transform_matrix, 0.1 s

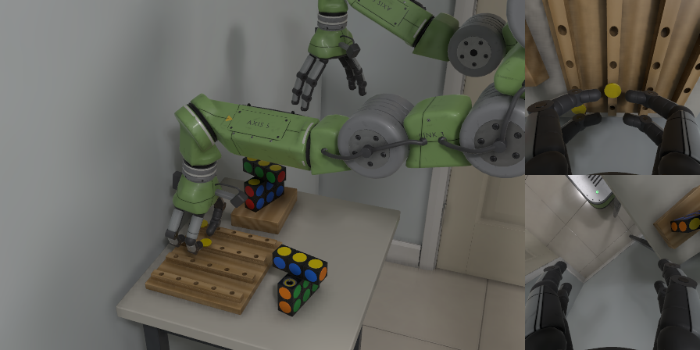R 460 -260 966, 0 0 -100, 65 76 0, 126, tips 18 -74 147, 18 74 147, -18 74 147, -18 -74 147. L 612 116 812, 14 -1 -99, 5 100 0, 30, tips 18 23 131, 18 -23 131, -18 -22 131, -18 23 131. Base. Camera 156 949 1518, 31 -80 -52, -94 -35 -2
right matrix: -0.756 0.654 0.002 0.460 0.654 0.756 0.000 -0.260 -0.001 0.001 -1.000 0.966; gripper: 0.126; thumb: 0.018 -0.074 0.147; index: 0.018 0.074 0.147; middle: -0.018 0.074 0.147; ring: -0.018 -0.074 0.147
left matrix: -0.990 0.046 0.136 0.612 0.046 0.999 -0.007 0.116 -0.136 -0.001 -0.991 0.812; gripper: 0.030; thumb: 0.018 0.023 0.131; index: 0.018 -0.023 0.131; middle: -0.018 -0.022 0.131; ring: -0.018 0.023 0.131
base: 0.000 0.000 0.000

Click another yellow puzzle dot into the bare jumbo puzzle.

left matrix: -0.990 0.046 0.136 0.611 0.046 0.999 -0.008 0.116 -0.136 -0.002 -0.991 0.808; gripper: 0.020; thumb: 0.018 0.017 0.131; index: 0.018 -0.018 0.131; middle: -0.018 -0.017 0.131; ring: -0.018 0.018 0.131
